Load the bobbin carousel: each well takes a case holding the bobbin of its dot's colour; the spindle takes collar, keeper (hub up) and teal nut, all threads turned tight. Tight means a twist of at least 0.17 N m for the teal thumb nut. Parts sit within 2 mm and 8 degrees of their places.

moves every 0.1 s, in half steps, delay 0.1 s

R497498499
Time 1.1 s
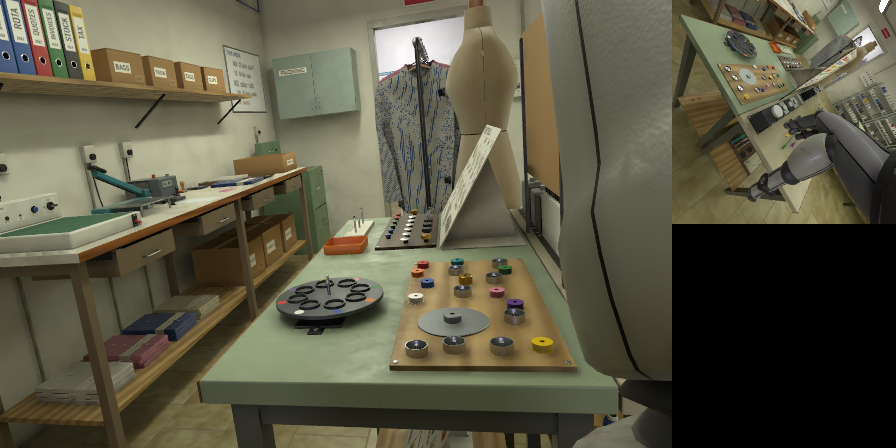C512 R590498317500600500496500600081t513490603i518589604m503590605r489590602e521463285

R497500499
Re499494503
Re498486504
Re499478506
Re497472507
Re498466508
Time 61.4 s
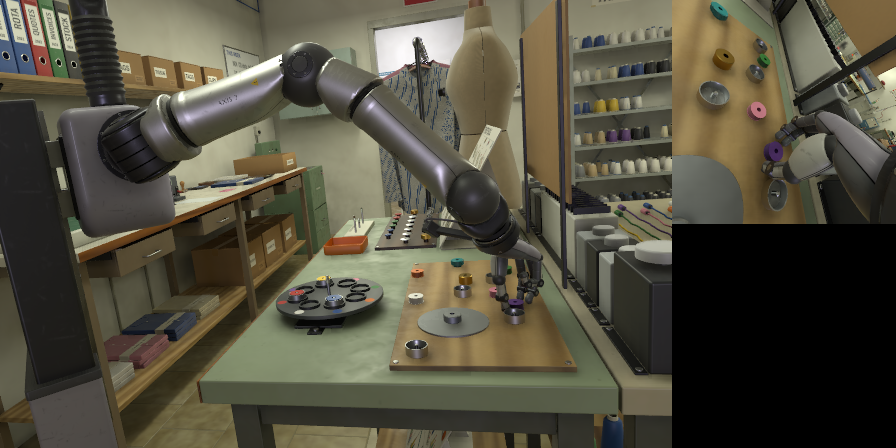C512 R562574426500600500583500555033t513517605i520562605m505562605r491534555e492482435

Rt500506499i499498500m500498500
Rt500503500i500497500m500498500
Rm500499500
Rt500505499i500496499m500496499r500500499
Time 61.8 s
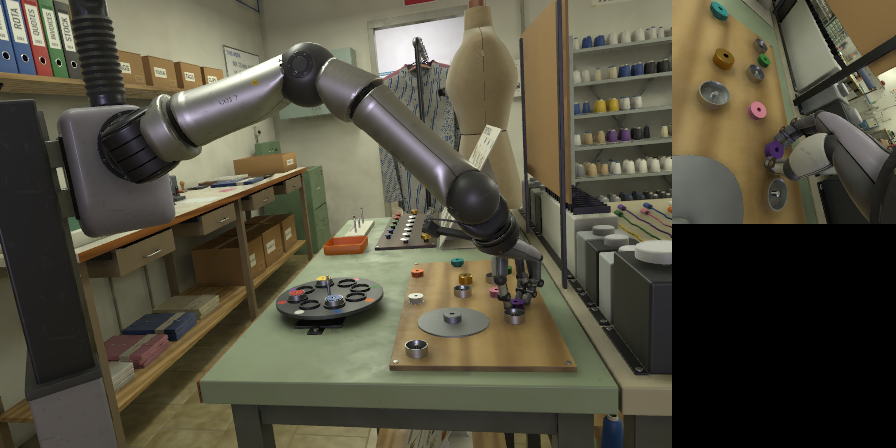C512 R562574426500600500583500555022t513523605i520557606m505557605r491534555e492482435

Rt501510497i500495498m500495498r500500497
Rt501512497i499494499m500494498
R498496501
R498488501r500500498
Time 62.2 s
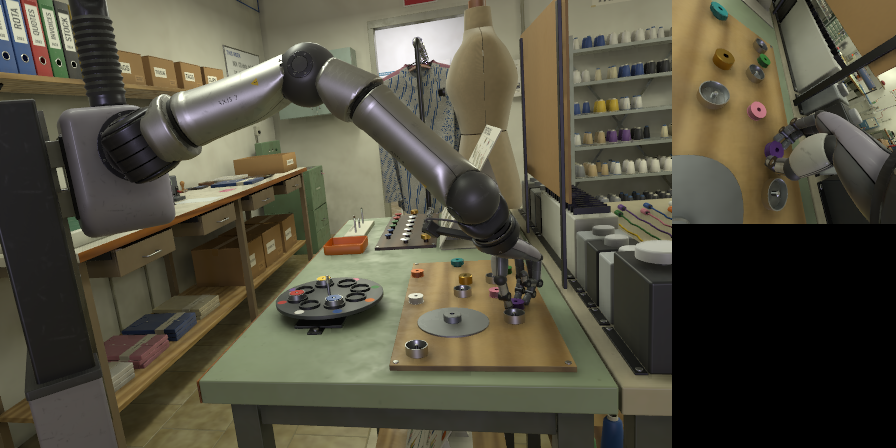C512 R562574426500600500583500555019t513524604i520555605m505556605r492534553e492482435

R497476499t501510497i499494498r500500498
R491464486r500500498
R486456471
R479460456i500495499r500501498
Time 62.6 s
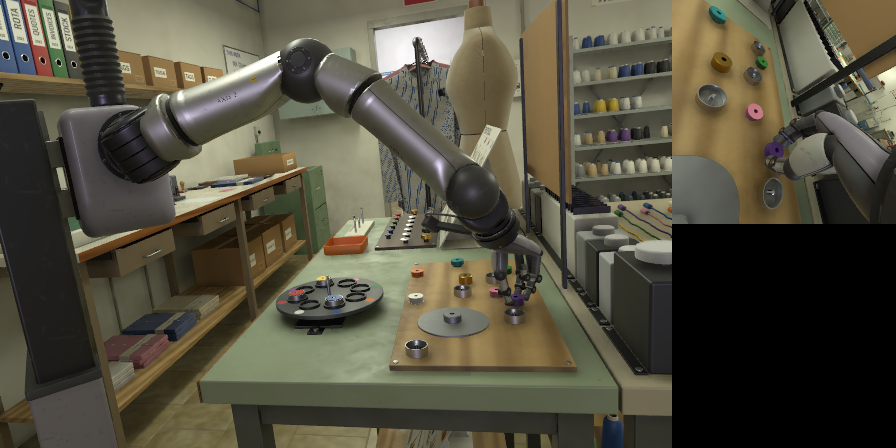C512 R561570425500600500583500555019t513524604i520555605m505555605r492534551e491479434

R476472447e492484479
R479486452
R485496465r500501498
R491500482
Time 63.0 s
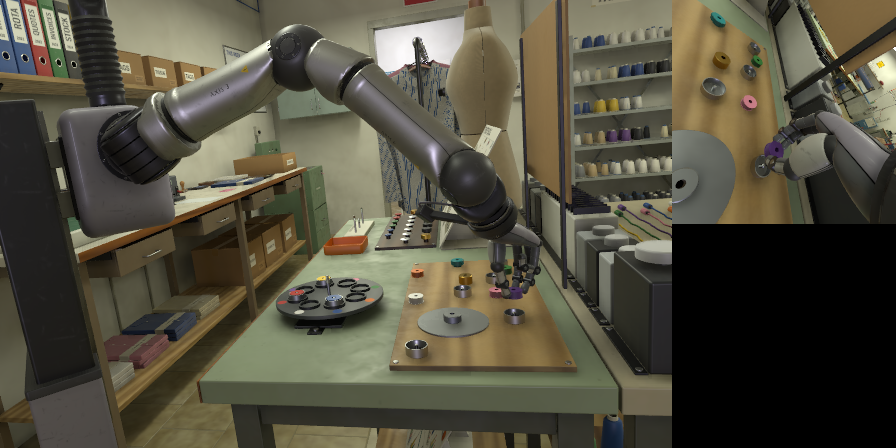C512 R558566417500600500583500555018t513524604i520555605m505555605r491535549e490477431

R495500492
hold
hold
hold
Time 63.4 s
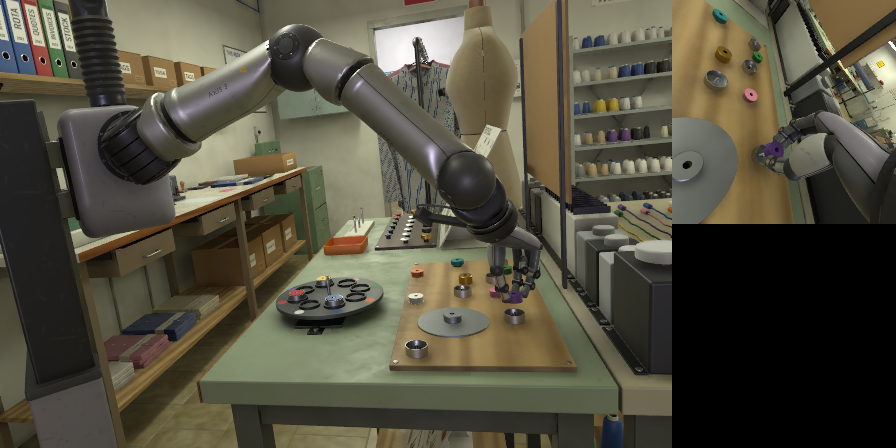C512 R557566415500600500583500555018t513524604i521555605m505555605r491536547e490477430

R498506501t501511497i498494498r500501500
R498514501t501513496i498493498m500494498
R497520499i499492498m500493498
R497522499t502514496
R497520502
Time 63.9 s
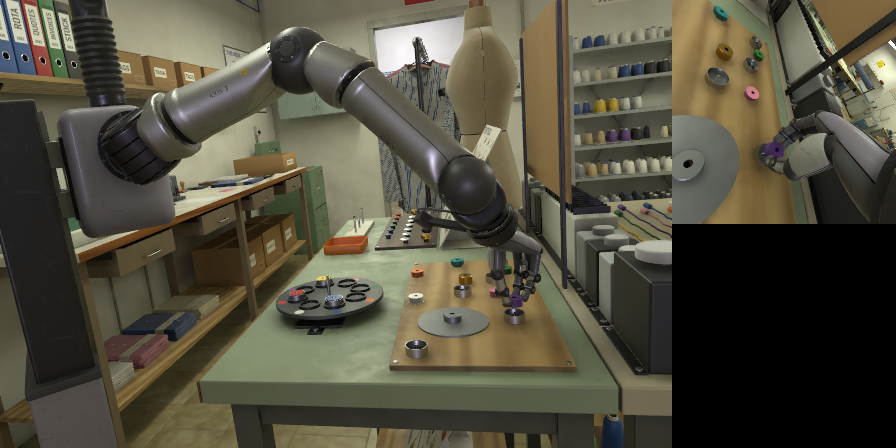C512 R557569415500600500583500555018t513524604i520555605m506555605r491536547e490479429

R497514502t501510497i499495498m499495498
Rt500503499i499498499m500498499
R498502501t500499500i500501500m500501500
R498500501t500498500i500502500m500502500
